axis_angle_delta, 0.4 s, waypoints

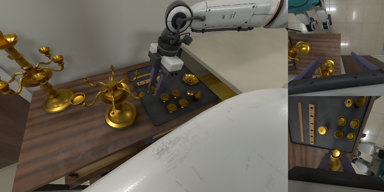R 382 -246 117, 3 17 -98, -99 11 -1, 38. L 450 260 324, 0 0 -100, 0 100 0, 128. Base. Head -32 52. Camera 134 -40 476, 53 -33 -78, -53 -85 0

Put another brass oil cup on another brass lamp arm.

right position: 2.1 3.8 15.4; rotation: 0.01 0.04 1.00 5.0; gripper: 0.0
left position: 0.0 0.0 0.0
base: 0.0 0.0 0.0
head: 0.1 0.0
